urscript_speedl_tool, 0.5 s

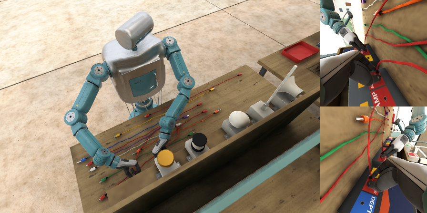R -191 939 203, 37 63 -68, 88 0 48, 2, tips 16 36 124, 16 60 125, 6 45 62. L -41 939 284, 37 64 -67, 88 0 48, 3, tips 17 -33 124, 16 -58 125, 7 -45 63. Base. Camera 995, -6 81 58, 100 7 0

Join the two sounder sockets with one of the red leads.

speedl(in_tool([-0.006, -0.003, 0.009, -0.05, -0.01, -0.04]), a=5) # right
rq_move(255) # right
set_thumb([0.004, 0.032, -0.018]) # right
set_index([0.007, -0.029, -0.018]) # right
set_middle([0.000, 0.000, 0.000]) # right
speedl(in_tool([-0.008, 0.007, 0.010, 0.11, 0.00, 0.09]), a=5) # left
rq_move(254) # left
set_thumb([0.004, -0.030, -0.017]) # left
set_index([0.006, 0.029, -0.019]) # left
set_middle([0.000, 0.000, 0.000]) # left
set_base([0.000, 0.000, 0.000])
